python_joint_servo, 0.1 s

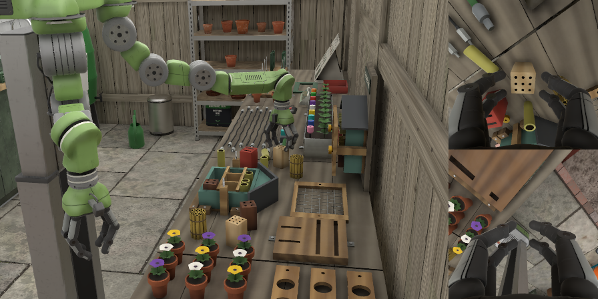R joints 61 -13 88 37 122 146 -165, 293 -573 208, 1 1 -100, -71 -70 -1, 20, tips 19 -18 147, 18 18 147, -18 18 146, -18 -18 147. L joints 23 38 30 21 146 107 -91, 614 418 90, 0 0 -100, 82 -57 0, 58, tips 18 37 146, 18 -37 147, -18 -38 146, -18 38 147. Torso joints 817. Base. Camera 753 -1432 771, -18 92 -35, 98 18 -3
right.servo_j([1.066, -0.229, 1.532, 0.652, 2.124, 2.556, -2.873])
right.gripper.move(0.020)
right.move_thumb(0.019, -0.018, 0.147)
right.move_index(0.018, 0.018, 0.147)
right.move_middle(-0.018, 0.018, 0.146)
right.move_ring(-0.018, -0.018, 0.147)
left.servo_j([0.394, 0.659, 0.518, 0.363, 2.547, 1.867, -1.590])
left.gripper.move(0.058)
left.move_thumb(0.018, 0.037, 0.146)
left.move_index(0.018, -0.037, 0.147)
left.move_middle(-0.018, -0.038, 0.146)
left.move_ring(-0.018, 0.038, 0.147)
torso.move(0.817)
base.move(0.000, 0.000, 0.000)

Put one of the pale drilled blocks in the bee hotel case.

right.move_middle(-0.018, 0.018, 0.147)
left.servo_j([0.394, 0.666, 0.491, 0.366, 2.561, 1.839, -1.577])
left.gripper.move(0.059)
left.move_index(0.018, -0.038, 0.147)
left.move_ring(-0.018, 0.037, 0.146)
